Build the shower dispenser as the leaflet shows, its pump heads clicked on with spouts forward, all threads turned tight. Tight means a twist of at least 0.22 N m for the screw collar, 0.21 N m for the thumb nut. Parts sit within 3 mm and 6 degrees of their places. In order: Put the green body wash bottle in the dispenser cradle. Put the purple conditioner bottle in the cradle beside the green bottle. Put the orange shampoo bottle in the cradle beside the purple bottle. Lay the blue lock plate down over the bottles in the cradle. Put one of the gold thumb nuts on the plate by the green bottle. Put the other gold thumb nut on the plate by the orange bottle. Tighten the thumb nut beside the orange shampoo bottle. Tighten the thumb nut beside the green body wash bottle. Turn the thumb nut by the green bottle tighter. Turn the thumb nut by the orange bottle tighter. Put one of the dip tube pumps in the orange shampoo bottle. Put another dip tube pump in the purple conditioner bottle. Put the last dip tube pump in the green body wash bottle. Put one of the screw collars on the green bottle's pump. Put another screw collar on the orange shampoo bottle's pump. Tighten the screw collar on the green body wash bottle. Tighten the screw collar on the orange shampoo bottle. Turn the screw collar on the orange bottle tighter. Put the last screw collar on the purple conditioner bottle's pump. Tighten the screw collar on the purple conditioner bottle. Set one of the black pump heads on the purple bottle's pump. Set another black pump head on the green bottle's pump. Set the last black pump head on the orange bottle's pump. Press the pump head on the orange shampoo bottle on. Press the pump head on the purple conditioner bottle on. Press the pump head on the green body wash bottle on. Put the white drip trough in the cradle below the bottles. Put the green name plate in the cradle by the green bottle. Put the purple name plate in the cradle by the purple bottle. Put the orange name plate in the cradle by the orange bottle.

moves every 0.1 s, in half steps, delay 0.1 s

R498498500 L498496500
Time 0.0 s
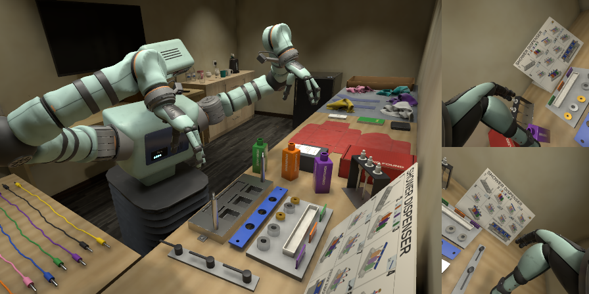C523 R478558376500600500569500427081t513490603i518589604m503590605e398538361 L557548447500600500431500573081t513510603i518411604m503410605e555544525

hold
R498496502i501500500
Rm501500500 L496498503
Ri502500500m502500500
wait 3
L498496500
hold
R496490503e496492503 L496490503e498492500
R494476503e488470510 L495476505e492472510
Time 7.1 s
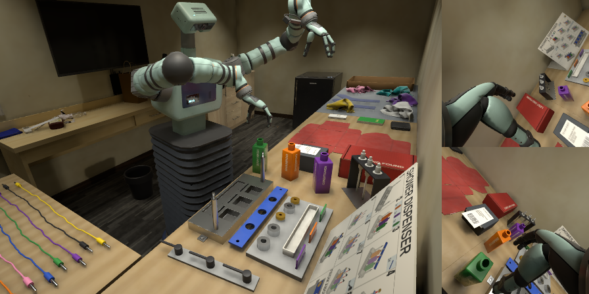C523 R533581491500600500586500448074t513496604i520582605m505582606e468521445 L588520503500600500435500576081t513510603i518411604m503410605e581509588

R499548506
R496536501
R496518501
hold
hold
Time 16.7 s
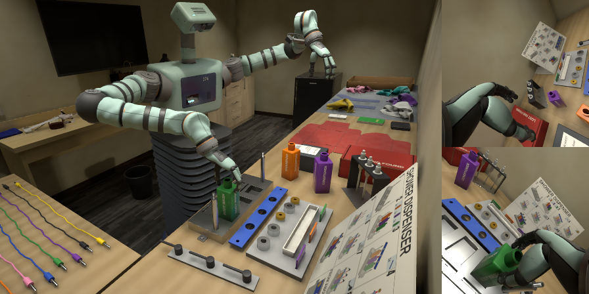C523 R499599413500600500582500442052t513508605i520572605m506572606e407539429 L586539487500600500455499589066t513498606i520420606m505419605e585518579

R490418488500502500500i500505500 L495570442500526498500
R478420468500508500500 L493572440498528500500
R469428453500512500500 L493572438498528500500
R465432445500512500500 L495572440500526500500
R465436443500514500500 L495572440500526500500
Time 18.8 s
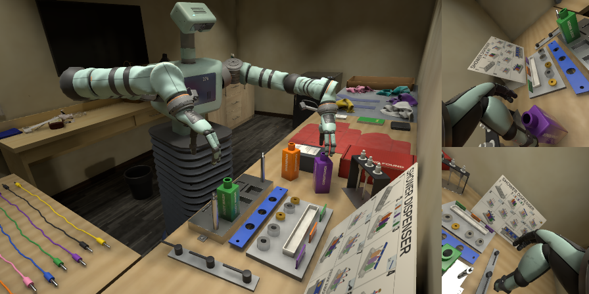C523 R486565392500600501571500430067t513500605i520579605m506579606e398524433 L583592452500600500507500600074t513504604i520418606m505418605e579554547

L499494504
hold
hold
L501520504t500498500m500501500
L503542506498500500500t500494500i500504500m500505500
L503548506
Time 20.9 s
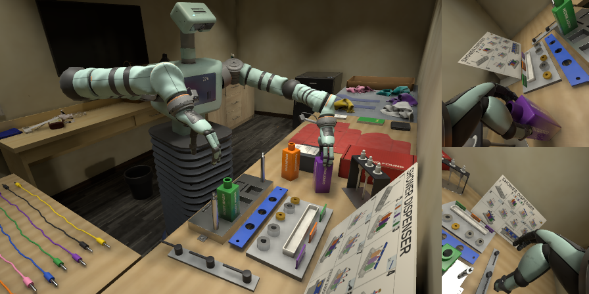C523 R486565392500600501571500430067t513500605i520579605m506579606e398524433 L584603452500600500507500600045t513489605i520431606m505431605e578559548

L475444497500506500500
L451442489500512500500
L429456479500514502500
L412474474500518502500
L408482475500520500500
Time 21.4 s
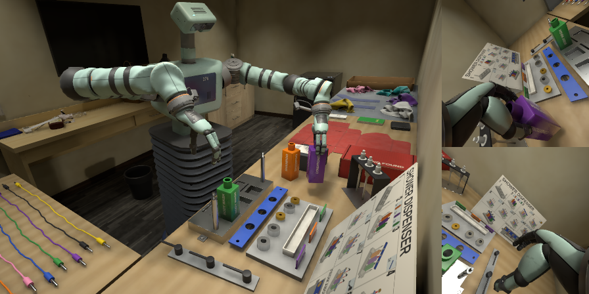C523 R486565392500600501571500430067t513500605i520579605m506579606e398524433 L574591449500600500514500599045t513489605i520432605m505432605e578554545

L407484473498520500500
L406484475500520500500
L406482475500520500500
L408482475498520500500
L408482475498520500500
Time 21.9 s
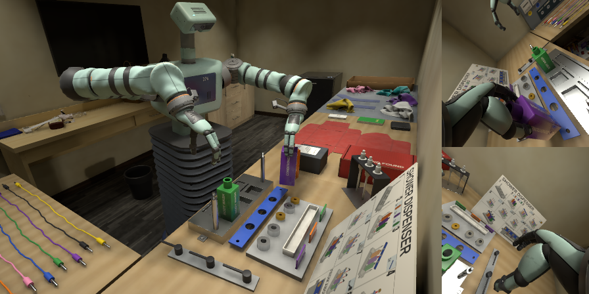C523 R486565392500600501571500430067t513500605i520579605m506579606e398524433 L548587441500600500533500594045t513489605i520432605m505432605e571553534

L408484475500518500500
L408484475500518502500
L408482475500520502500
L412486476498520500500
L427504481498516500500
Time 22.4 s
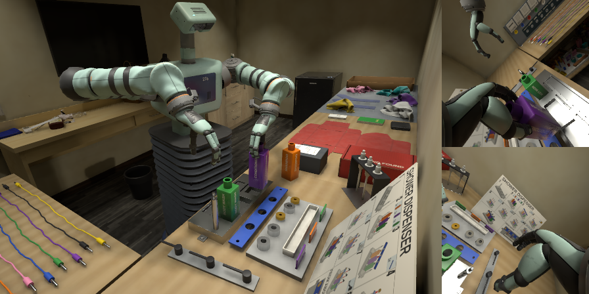C523 R486565392500600501571500430067t513500605i520579605m506579606e398524433 L522583433500600500550500587045t513489605i520432605m505432605e558551521

L447524488498510500500
R501496504 L473534495498506500500
L494532501
L501518504t502479496
hold
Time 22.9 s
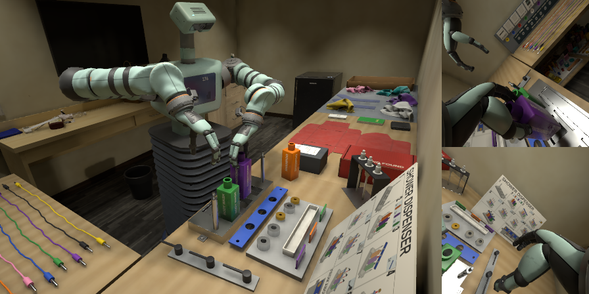C523 R486565392500600501571500430067t513500605i520579605m506579606e399524433 L510590429500600499558501582045t513489605i520432605m505432605e550554516

hold
hold
L501506506500500498500
L502516510499500496500
L501520508e500504502
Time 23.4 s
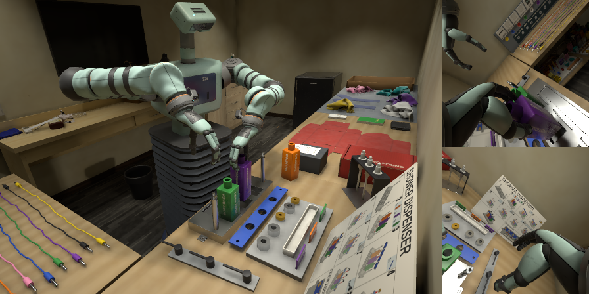C523 R485565392500600501571500430067t513500605i520579605m506579606e398524433 L510592430500600499558500582045t513489605i520432605m505432605e550555516

L501518504e498504500
L501518504
L501520504
L501518504
L499518504
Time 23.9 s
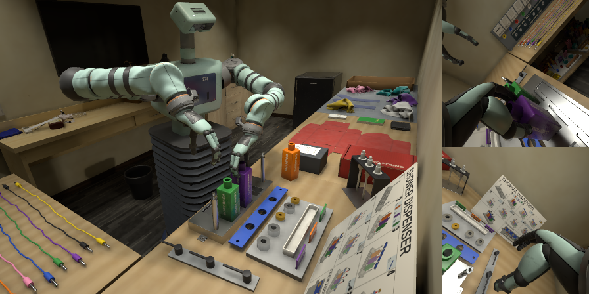C523 R486565392500600501571500430067t513500605i520579605m506579606e398524433 L510598430501600499558500582044t513489605i520432605m505432605e550558517

L499514504
L501510504
L501506504
hold
hold
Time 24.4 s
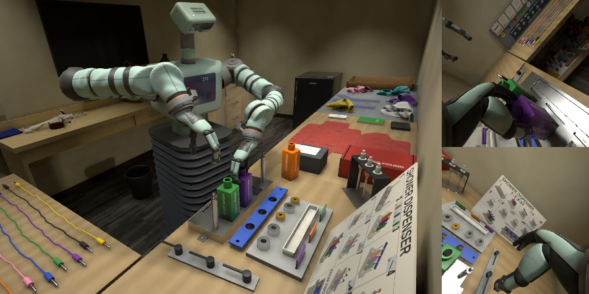C523 R486565392500600501571500430067t513500605i520579605m506579606e398524433 L510603430501600499558500582044t513489605i520432605m505432605e550560517

Lt501484498i500508500m499508499
Lt500495500i500503500m500503500
Lt500501500i500499500m500499500
Lt500501500i500499500
Lt500501500i500498500m500498500
Lt500502500i500498500m500498500
Lt500506500i500494500m500494500
Lt500511500i500490500m500489500
Lt500512500i500490500m500489500
Lt500508500m500493500
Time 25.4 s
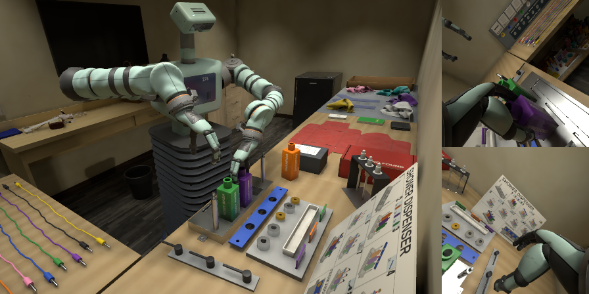C523 R486565392500600501571500430067t513500605i520579605m506579606e399524433 L510603430501600499558500582064t513498605i520422605m505422605e550560517

hold
hold
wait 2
L500492502
L500476502
L501456504
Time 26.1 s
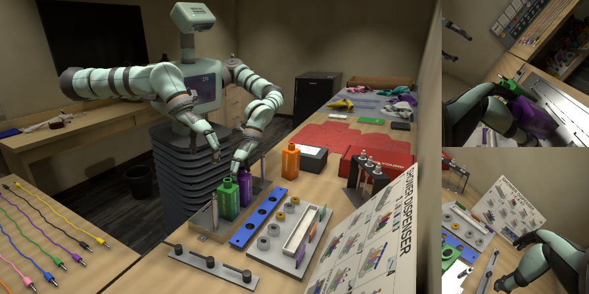C523 R486565392500600501571500430067t513500605i520579605m506579606e399524433 L510602430501600499558500582074t513504605i520418605m505417605e550560517

L506434509
L516422519500502500500
L540442539500506500500
L560468560500510500500
L572484570502512502500
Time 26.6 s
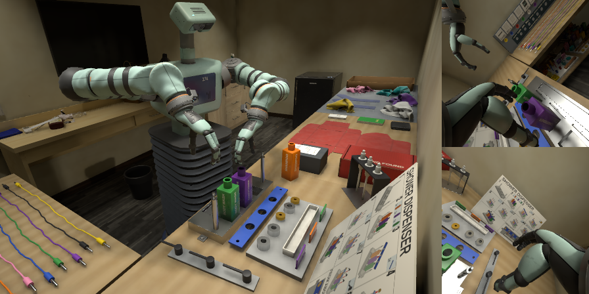C523 R485565392500600501571500430067t513500605i520579605m506579606e399524433 L516587436502600499560500580074t513504605i520418605m505417605e556553520

L574490570502512502500
L572490570502512500500
L572490570502514500500
L572492570502514502500
L572492570502512502500
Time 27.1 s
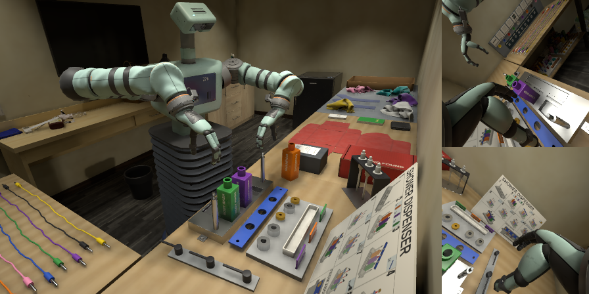C523 R486565392500600501571500430067t513500605i520579605m506579606e398524433 L536584454501600499569500572074t513504605i520418605m505417605e573554537

L572492570502512502500
L572490570502512502500
L572492570502512502500
L569498566502512500500
L550518550500508500500
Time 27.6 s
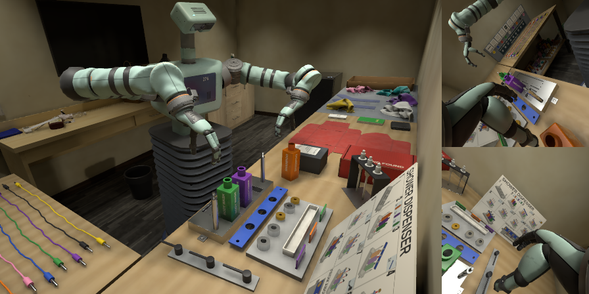C523 R486565392500600501571500430067t513500605i520579605m506579606e398524433 L558582474500600500578500563074t513504605i520418605m505417605e583554558

L528538529500506502500
L513542514
L503536506
L500520502
L498506502
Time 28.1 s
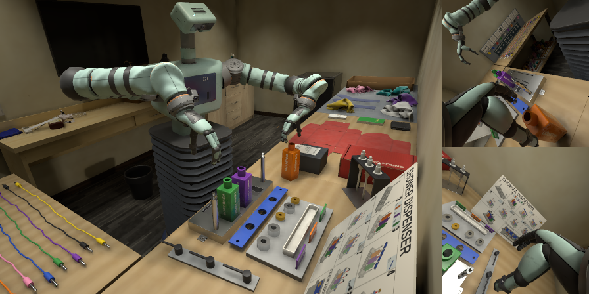C523 R486565392500600501571500430067t513500605i520579605m506579606e398524433 L562592478499600500579500561074t513504605i520418605m505417605e583559562

hold
hold
L500518502500502498500t500498500i500503500m500503500
L500540500t500496500i500505500m500505500
L500546500500502500500i500505500m500505500
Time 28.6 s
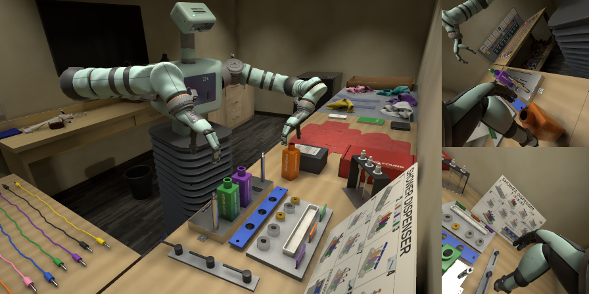C523 R486565392500600501571500430067t513500605i520579605m506579606e398524433 L562595478500600500580500560071t513503605i520419605m505419605e583560562

L498542502t500497500i500505500m500505500
L498530502t500497500i500505500m500505500
L498518502t500497500i500505500m500505500
L498506502500500498500i500505500m500505500
Lt500497500i500505500m500505500
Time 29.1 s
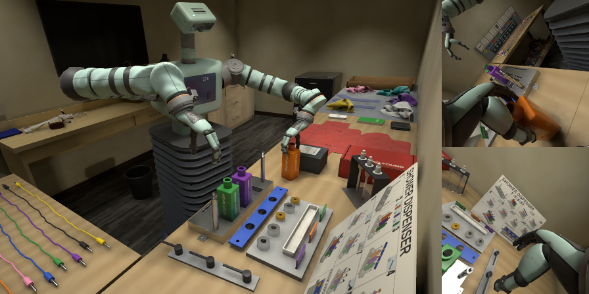C523 R486565392500600501571500430067t513500605i520579605m506579606e398524433 L562605478500600500580500560058t513498605i520427605m505427605e581566562

Li500505500m500505500
Lt500497500i500505500m500505500
Li500505500m500505500
Lt500497500i500505500m500505500
Lt500501500i500501500m500505500
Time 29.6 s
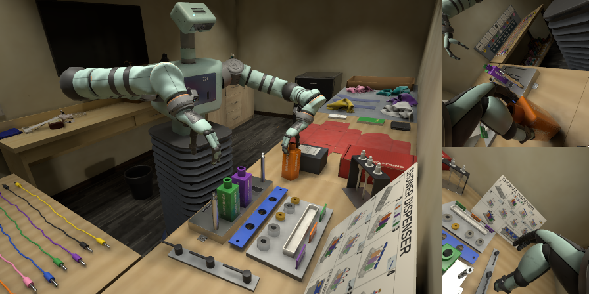C523 R486565392500600501571500430067t513500605i520579605m506579606e398524433 L562604478501600500580499560048t513495605i520434605m505434605e581566562

Lt500498500i500501500m500501500
L501492504t500489500i500504500m500504499
L501486504t501480499i499509499m500507498
L498468502t501479497i499510498m500509497
L498448500t501479497i499511498m500510497
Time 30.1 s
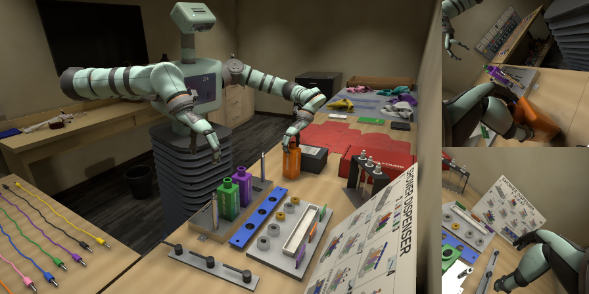C523 R486565392500600501571500430067t513500605i520579605m506579606e398524433 L562603478501600500580500560045t513493605i520436606m505435605e581566562

L498424500i499512498m500511497
L496404499
L489396496500498500500
L484396491500496500500
L474398482500494502500
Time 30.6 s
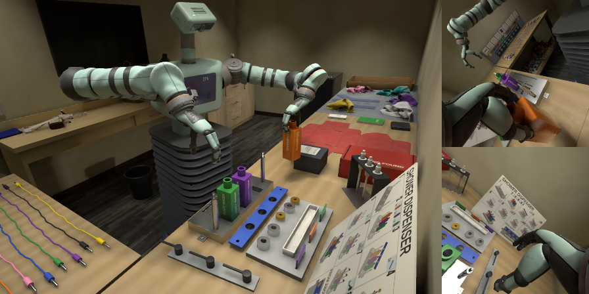C523 R486565392500600501571500430067t513500605i520579605m506579606e398524433 L560579477501600500580499560045t513493605i520436605m506436605e584554560

L465404474500492502500
L450420463500490500500
L436436453500486500500
L427458445500482500500
L422482441498482500500
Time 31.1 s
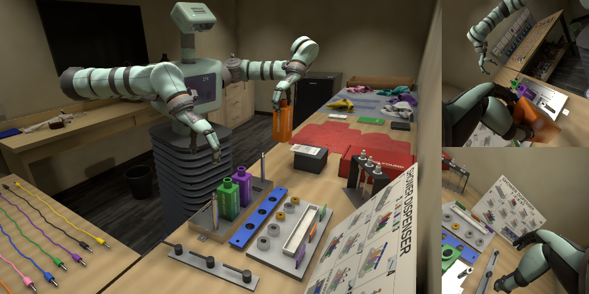C523 R486565392500600501571500430067t513500605i520579605m506579606e398524433 L547558466501600501573499568045t513493605i520436605m506436605e581539548

L424502443498482500500
L429518448498484500500
L439536457498486500500
L451548464498488500500
L465556474498492500500
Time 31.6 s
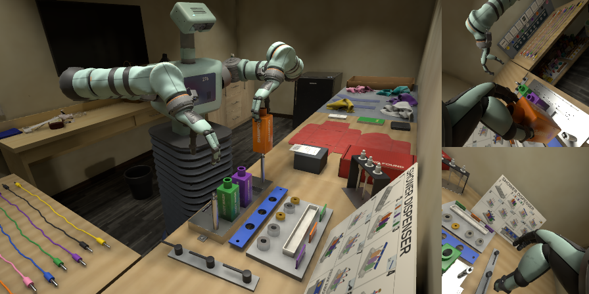C523 R485565392500600501571500430067t513500605i520579605m506579606e398524433 L528563451500600501562499579045t513493605i520436605m506436605e572537533

L474562482498494500500
L482562489498496500500
L489560494498498500500
L493558497498498500500
L496554501
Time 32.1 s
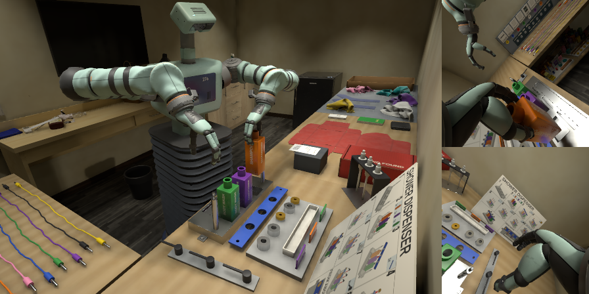C523 R486565392500600501571500430067t513500605i520579605m506579606e398524433 L522580446500600500558499581045t513493605i520436605m506436605e568547529

L497548505
L499540504
L501520504
L501504504
hold
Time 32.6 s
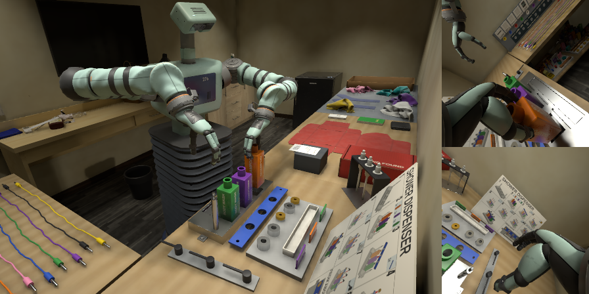C523 R486565392500600501571500430067t513500605i520579605m506579606e398524433 L522591446500600500558500582045t513493605i520436605m506436605e567554530

hold
L498506498502498500500
L497516494504498501500
L498520498
L498520502
L501520504
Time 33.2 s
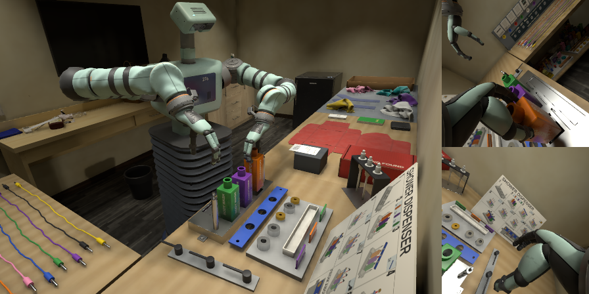C523 R485565392500600501571500430067t513500605i520579605m506579606e398524433 L521594445499600502557498582045t513493605i520436605m506436605e566556529

L501518504
L499518504
L498518502
L500516502
L501512504
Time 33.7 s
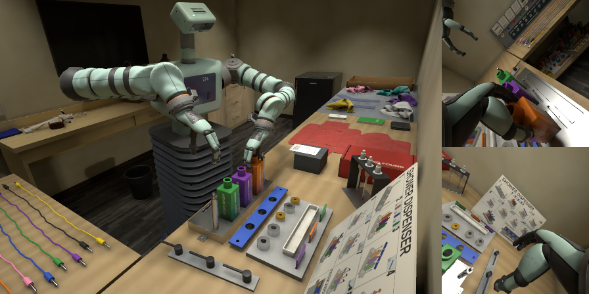C523 R486565392500600501571500430067t513500605i520579605m506579606e398524433 L521601445499600502557498582045t513493605i520436605m506436605e565560529

hold
hold
Lt502478497i499511498m499510497
hold
Lt501484498i499508498m499508498
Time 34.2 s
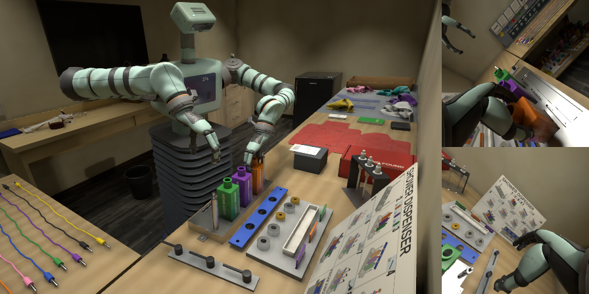C523 R486565392500600501571500430067t513500605i520579605m506579606e398524433 L521603445500600502557498582045t513493605i520436605m505436605e565561530

Lt500495500i500503500m500503500
Lt500501500i500499500m501500500
Lt500501500m501499500
Lt500501500i500498500m500498500
L500498502t500502500i500498500m500497500
Lt500505500i500493500m500492500
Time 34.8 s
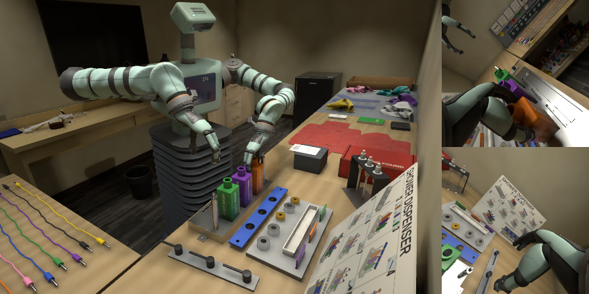C523 R486565392500600501571500430067t513500605i520579605m506579606e398524433 L521603445500600502557498582049t513496605i520434606m506434605e565561530

Lt499508500i500487500m500488500
Lt499506500i500489500
Lt500501500
Lt500497500
hold
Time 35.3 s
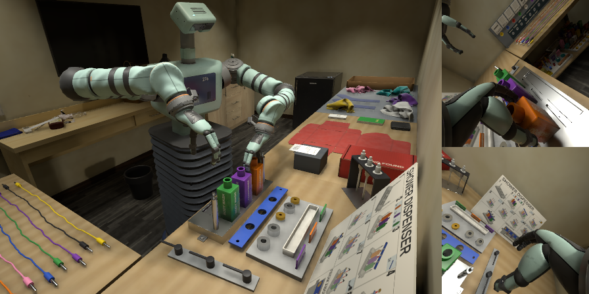C523 R486565392500600501571500430067t513500605i520579605m506579606e398524433 L521603445500600502557498582068t513503605i520422606m506422606e565561530

L501494504
L501478504
L501458504
L509438502
L521434504
